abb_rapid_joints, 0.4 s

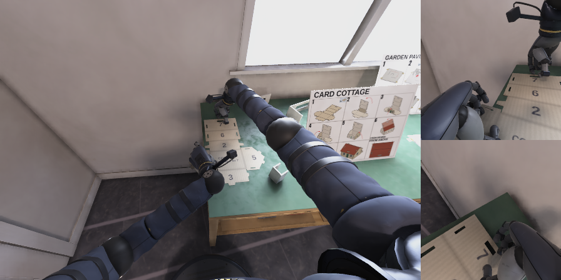R joints 69 8 -49 26 49 -63 -4, 731 -179 20, -25 -7 -97, 93 25 -26, 29, tips 16 17 107, 15 80 109, 6 43 74, -10 40 66, -22 39 60. L joints 26 1 -63 89 -37 -77 109, 552 -76 11, 54 -32 -78, -77 -57 -30, 28, tips 16 -16 107, 16 -76 108, 6 -43 74, -10 -40 66, -22 -39 59. Torso joints 681. Base. Head -10 49. Camera 127 -13 589, 65 -12 -75, -18 -98 0
T_ROB_R: MoveAbsJ [68.6,7.9,-49.4,25.7,49.4,-63.3,-3.9], vmax, fine, tool0;
T_ROB_R: g_MoveTo 29.1;
T_ROB_R: Set_thumb [16.5,17.4,106.7];
T_ROB_R: Set_index [15.5,79.6,108.9];
T_ROB_R: Set_middle [6.1,43.5,74.4];
T_ROB_R: Set_ring [-9.7,40.4,66.1];
T_ROB_R: Set_little [-21.5,39.2,59.6];
T_ROB_L: MoveAbsJ [25.6,0.7,-62.6,89.1,-36.6,-77.0,109.4], vmax, fine, tool0;
T_ROB_L: g_MoveTo 28.5;
T_ROB_L: Set_thumb [16.0,-16.5,106.7];
T_ROB_L: Set_index [16.4,-76.5,107.8];
T_ROB_L: Set_middle [6.1,-43.4,74.3];
T_ROB_L: Set_ring [-9.7,-40.2,65.8];
T_ROB_L: Set_little [-21.6,-39.0,59.5];
Set_torso [680.6];
Set_base [0.0,0.0,0.0];
Set_head [-10.2,48.7];

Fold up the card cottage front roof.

T_ROB_R: MoveAbsJ [68.0,13.1,-50.2,39.5,49.3,-71.6,2.3], vmax, fine, tool0;
T_ROB_R: g_MoveTo 24.4;
T_ROB_R: Set_thumb [16.2,17.6,106.8];
T_ROB_R: Set_index [16.6,70.4,106.6];
T_ROB_R: Set_middle [6.1,43.5,74.5];
T_ROB_R: Set_ring [-9.7,40.5,66.2];
T_ROB_R: Set_little [-20.5,38.9,59.2];
T_ROB_L: MoveAbsJ [25.5,0.5,-63.1,87.7,-37.8,-76.7,110.3], vmax, fine, tool0;
T_ROB_L: Set_thumb [15.2,-16.9,106.9];
T_ROB_L: Set_index [16.4,-75.7,107.0];
T_ROB_L: Set_middle [6.1,-43.4,74.5];
T_ROB_L: Set_ring [-9.8,-40.4,66.6];
T_ROB_L: Set_little [-21.6,-39.1,60.1];
